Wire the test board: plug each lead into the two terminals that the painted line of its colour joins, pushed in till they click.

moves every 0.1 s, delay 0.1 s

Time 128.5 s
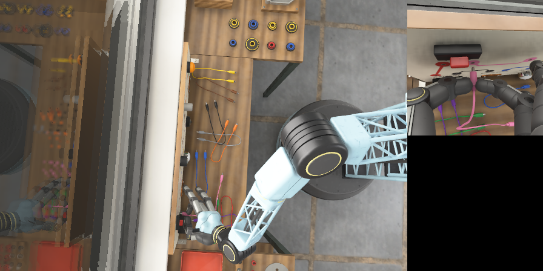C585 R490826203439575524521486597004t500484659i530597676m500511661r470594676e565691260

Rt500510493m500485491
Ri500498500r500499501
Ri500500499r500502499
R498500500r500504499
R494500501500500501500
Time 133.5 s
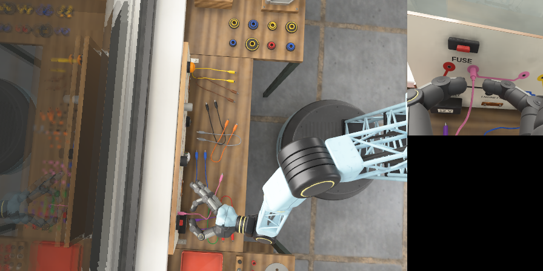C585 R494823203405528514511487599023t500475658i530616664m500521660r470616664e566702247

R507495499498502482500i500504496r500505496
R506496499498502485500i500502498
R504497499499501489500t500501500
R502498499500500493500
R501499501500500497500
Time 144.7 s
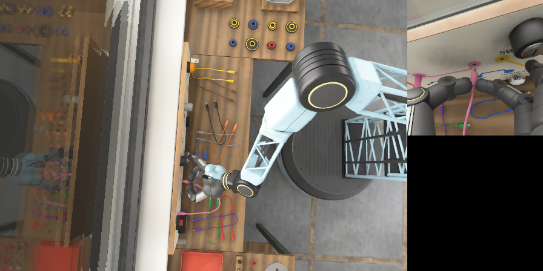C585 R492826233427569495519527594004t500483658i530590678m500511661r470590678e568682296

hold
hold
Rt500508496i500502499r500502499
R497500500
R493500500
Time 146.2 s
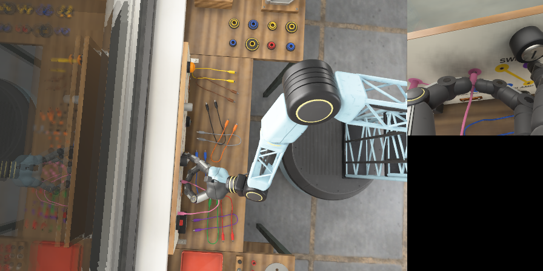C585 R489825234411546503514520597004t500483659i530594677m500510660r470594676e565693290

R500502501505501514500t500519487m500471477
R500501501506501515500t500518488m500473480
R500502501506501515500t500517488m500474480r500499500
R500502501505500515500m500473480
R499502502505501514500t500516490m500476483
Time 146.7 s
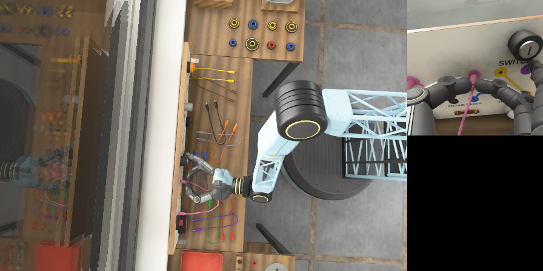C585 R490826234403522507511514598004t500483659i530594677m500510660r470593676e562706281

R499501502506501514500t500514491i500499500m500478485
R499501501505502514500t500516490m500476483r500501500
R499501500504502512500t500518488i500500499m500473480
R499501501503502508500t500519487m500471478
R499500501502501504500
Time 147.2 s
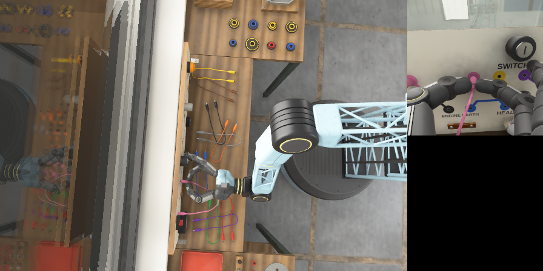C585 R490826234401499510510508599004t500483659i530593677m500510660r470594676e562720273

Ri500501500
hold
hold
R495501502
R492501502
R490500503
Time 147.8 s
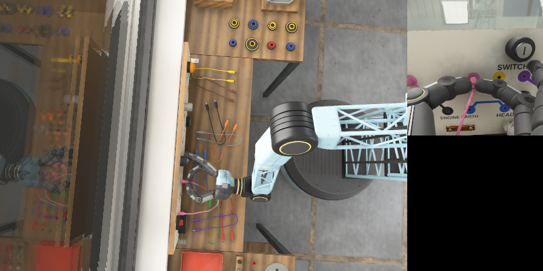C585 R490826234401496510510507599004t500483659i530594676m500510660r470594676e562722272

R489501504
R491501503
hold
hold
R496500501t500510494m500484490
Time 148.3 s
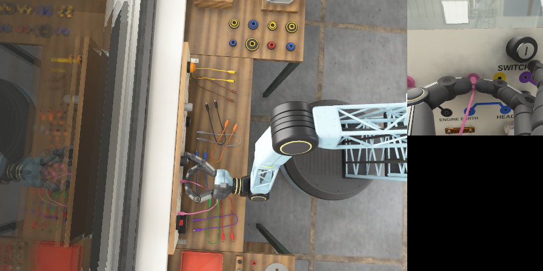C585 R488826234401496510510507599004t500483658i530594676m500510660r470594676e562722272

R499499500t500501500m500499500
R500499500500500500500t500499500m500501500
R502499500t500500499m500499500
R506499500499500498500t500499500m500501500
R510497499499500494500t500499500
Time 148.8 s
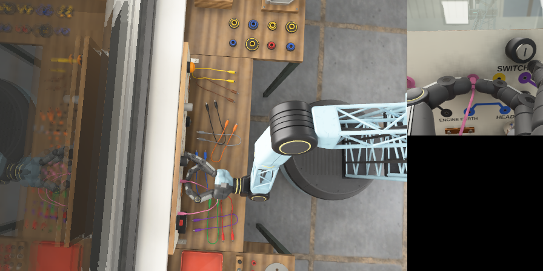C585 R489825234401496510510507599005t500482658i530594676m500510660r470594676e562722272

R510496499499499489500t500495500m500505500
R508495500498499485500t500493500i500513494m500510500r500513494
R507495501498499483500t500492500i500517491m500511500r500520489
R507495500498499483500t500495500i500517490r500523485
R508495499498498482500t500499500i500516489r500515490
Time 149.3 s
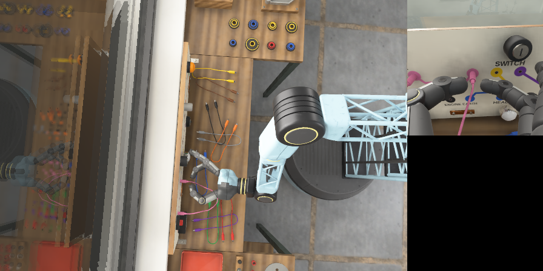C585 R494824234402519509510507599021t500476658i530607670m500520660r470608670e562709278

R508495500498498482500i500514489r500512491
R508494500498498482500t500501500i500511491r500507494
R507495501499499482500r500504496
R506496500499499485500r500503497
R504497500499499489500i500502499r500503497
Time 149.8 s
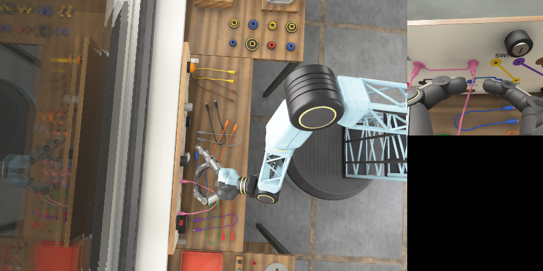C585 R498822234413549506510507599024t500475658i530623658m500522661r470620661e565690286

R502498500499499494500r500503497
Rr500503497
R500500500500500499500r500503497
Rr500503497
hold
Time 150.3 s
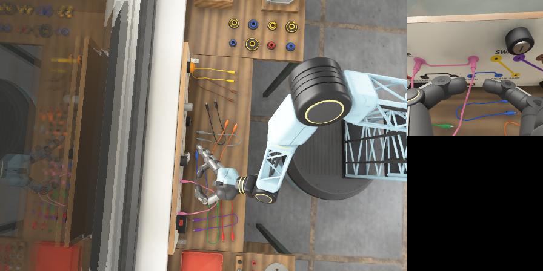C585 R499822234417555504510507599024t500475658i530625657m500522661r470619662e566684288

R502498500r500503497
R513491499r500503497
R527483499
R540480502500500499500
R547483506501499497500
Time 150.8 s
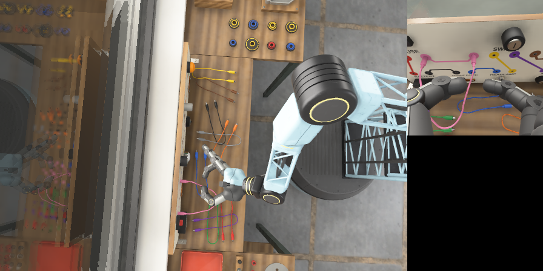C585 R507817234417556504510507599024t500475658i530625657m500522661r470616665e567680288

R550490512501498494500r500506495
R551496516502498492500
R552499518502499491500
R552500519502499491500r500505496
R551500518502498491500r500505496
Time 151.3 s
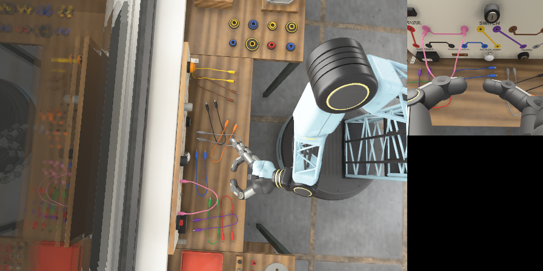C585 R534814241424565504508504600024t500475658i530625657m500522661r470618663e572669293

R550500518502498492500r500505496
R542500516502499493500r500504496
R532501512501499494500r500503497
R517501506
hold
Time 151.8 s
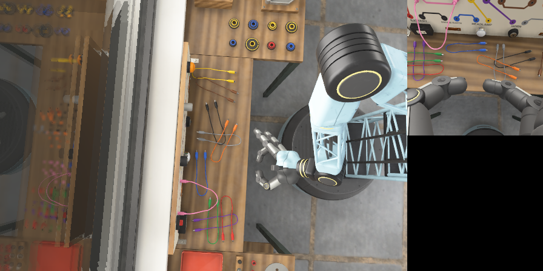C585 R555814249432574503505500600024t500475658i530625657m500522661r470624658e575663298

hold
R500500500
R500501501501501500500
R498505504501506500500
R494510507501511500500
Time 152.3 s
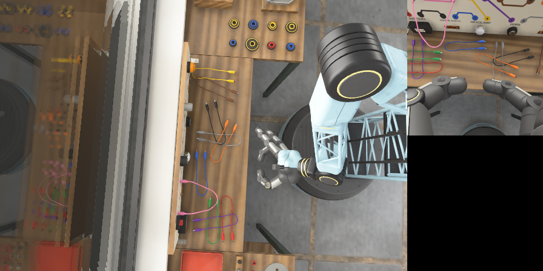C585 R556814250433574505506500600024t500475658i530625657m500522661r470624657e575663298

R491513509501515501500
R489515511502517501500
R489516512502519501500
R490516512502519501500
R490517512502519501500
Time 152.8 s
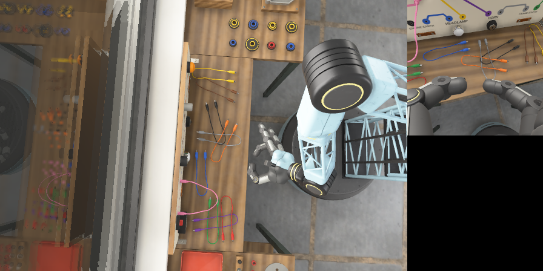C585 R551822256436573526536498593024t500475658i530625657m500522661r470624657e571672294

R490516512502519501500
R490516512502519501500
R490516512502519501500
R489516512503518500500
R489516512503518500500
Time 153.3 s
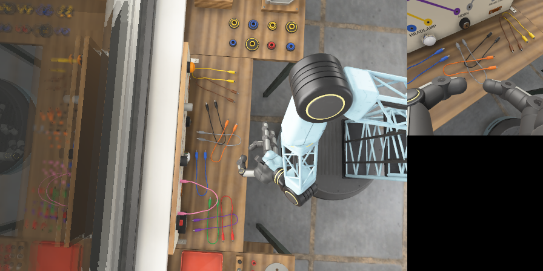C585 R545830263448570549565496576024t500475658i530625657m500522661r470624657e567684290

R489517512502519500500
R489516512502519500500
R489516512502518500500
R489516512502518500500e497524505
R490517513502519499500
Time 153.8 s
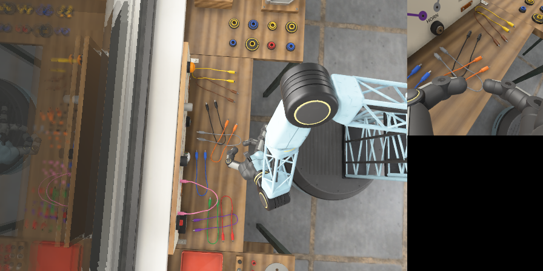C585 R540839269468568566587493549024t500475658i530625657m500522661r470624657e564695289

R490517513502519499500
R489516512502518500500
R489516511502518500500
R489516512501518499500
R489516513501518499500
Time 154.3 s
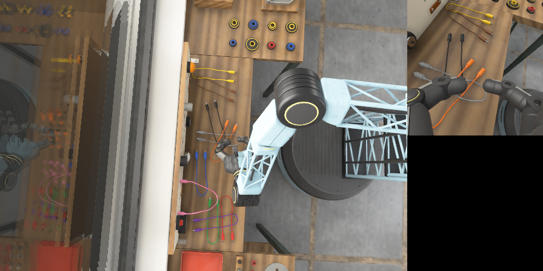C585 R535848276494566575598491516024t500475658i530625657m500522661r470625657e563709290

R489516513502518499500
R489517512502518499500
R489517512501518499500
R489516513501518499500
R491513511501515499500
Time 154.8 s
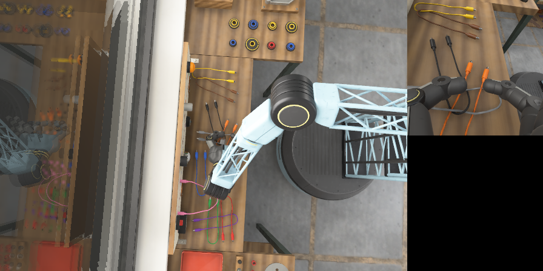C585 R530856282521564574598488482024t500475658i530625657m500522661r470625657e563725290

R493510507501511499500
R497505504500506500500
hold
hold
R500500500
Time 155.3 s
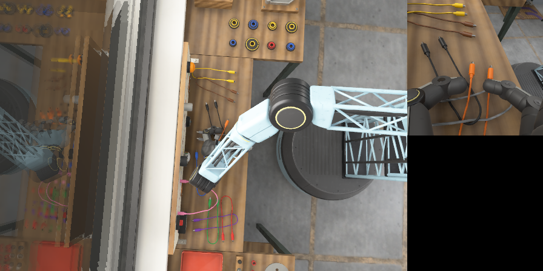C585 R528860285533563571594487468024t500475658i530625657m500522661r470625657e564733290

hold
R501502504497502502500
R502505508495504503500
R503506512493506504500
R504507512492507505500
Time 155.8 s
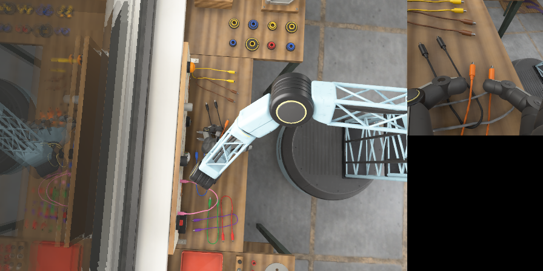C585 R528862287533567566593489465024t500475658i530625657m500522661r470624657e565732294

R504507512492507505500
R503508511492506505500
R502511508495504504500
R501512505497502502500
R501509501
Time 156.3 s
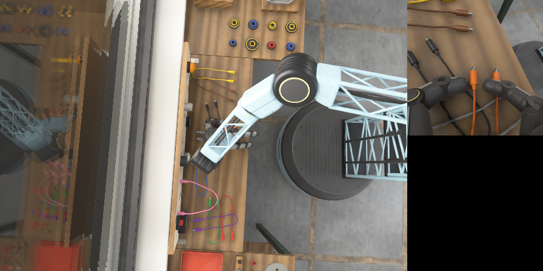C585 R530867292533577555590492457024t500476658i530625657m500522661r470625657e567731307

Rt500501501m500498500
Rt500504501m500494500
hold
Rt500498501m500494500
Rm500494500
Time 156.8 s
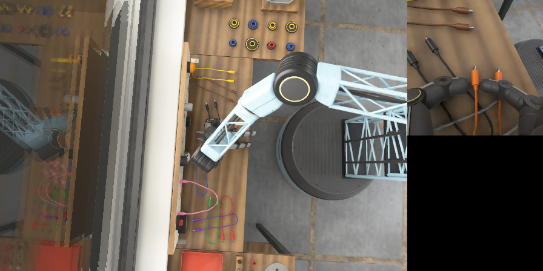C585 R529867292533577554590492457017t500478657i530625657m500518661r470626656e567731308

Rm500494500
Rm500494499
Rm500494500
Rm500495500
Rm500495500
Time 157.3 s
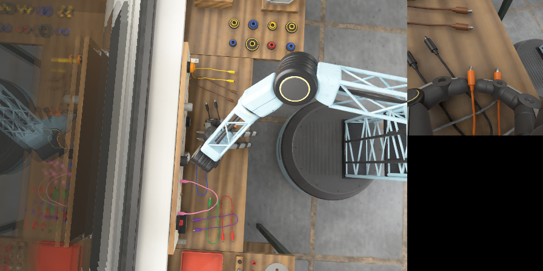C585 R529867292533578554590492457009t500477656i530625657m500509660r470626656e567731308

Rm500495500
Rt500504501m500495497r500498502
R501503500t500505500i500498502m500494496r500495505
R501496500t500506500i500496503m500494496r500493506
R502488500t500506499i500496504m500493496
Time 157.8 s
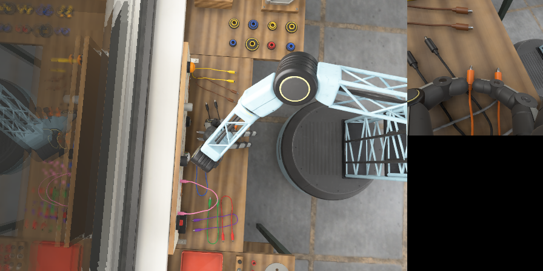C585 R529867292533578554590492457005t500478657i530624658m500506660r470625657e567731308

R501482500t500507498i500497503m500492495e501488507
R500482500t500507497i500494504m500490494r500495504
R500490500t500508497i500495504m500489494r500493505
R500497500i500495503m500488493r500492506
Rt500508496i500499500m500487492r500492505
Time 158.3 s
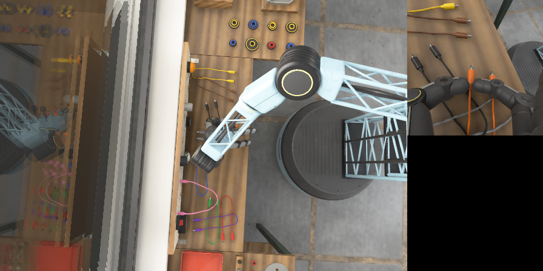C585 R530860292533577554590491457004t500479658i530613667m500506661r470614665e568726310

Rt500509496i500499500m500486491r500492505
R500499501i500501499r500492505
R499497506500495500500t500510495i500502498m500485490r500492505
R498494512500489500500i500503498m500484490r500492504
R497491517500485500500
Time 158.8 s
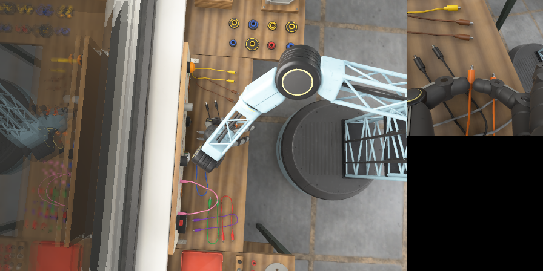C585 R529860293532577555591491459004t500479658i530606671m500506661r470604672e568725311

R497490520500483500500t500511494i500503498m500483488r500496502
R497490521500481500500i500504497m500482488
R497490521500481500500t500512494i500504497m500481487r500501500
R497490521500481500500t500512493i500505496r500502499
R497490521500481501500t500513493i500506496m500480486r500504498
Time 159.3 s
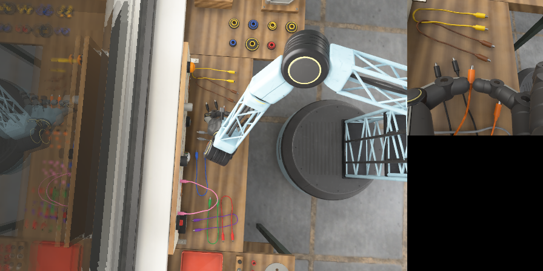C585 R527854305511577563599491493004t500479658i530605672m500506661r470599675e569714316

R496490521500481501500i500507495m500479485r500504498
R496490521500482500500t500514492r500504498
R494490521500482500500m500478484e508481515
R491489520500482500500e509479515
R485481517501482501500t500515492m500477483r500499500e508476511
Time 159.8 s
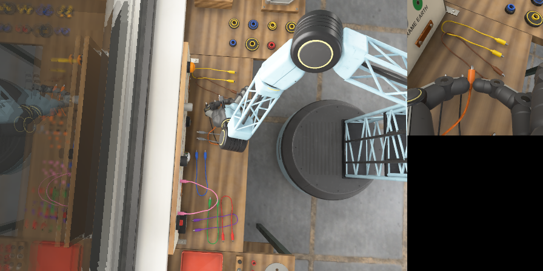C585 R524849316489577563596491527004t500479659i530608670m500506661r470603672e572702323

R480474511502482502500e507473506
R482466505503482503500t500516491i500504497m500476482e508467504
R489460502504483504500t500516490m500475481r500499500
R494456501504483505500
R495457501503482504500t500517490i500503498m500474480r500498501
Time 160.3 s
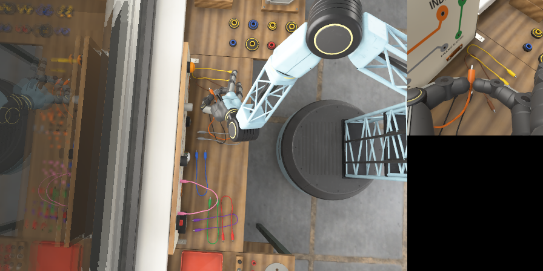C585 R515832320465573559582493556004t500479659i530608670m500506661r470601673e577686327

R494458501503482504500t500516491i500501499m500476482r500496502
R494457502503482505500t500517489m500473479r500495503
R494457501502482506500t500518489m500472478e524464514
R494457501502482506500t500519488m500471477
R493457502502482506500m500471476
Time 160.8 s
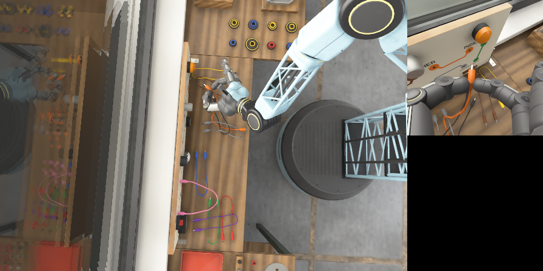C585 R512809320441566547560496580004t500480659i530604673m500506661r470597675e586665331

R493457501501482506500m500470475
R493457501501482506500t500520487r500499500
R493457502501482506500
R492456502500482506500
R492458501499482506500
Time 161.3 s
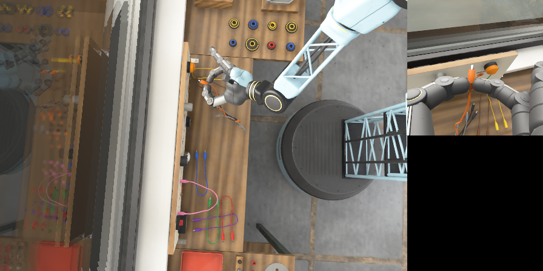C585 R508786320423558526531498595004t500480659i530603673m500506662r470595676e602647338

R494464501499485505500
R495473501499489504500
R497485501500494502500
R498495501500497501500
R499500500
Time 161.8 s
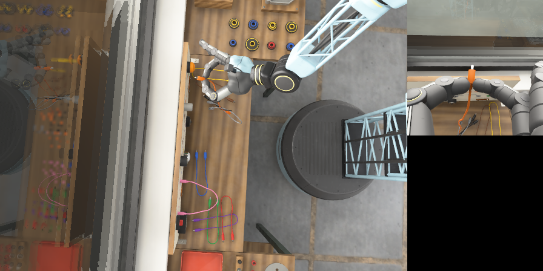C585 R505772320416553510511500599003t500480659i530603673m500506662r470595676e616638345

Rt500517489i500503498m500473479r500498501
Rt500514492i500501499m500478484r500493503
Rt500510494m500483488
R501506499499501500500i500503498m500484489r500498501
R504518498499503500500i500506496r500502499
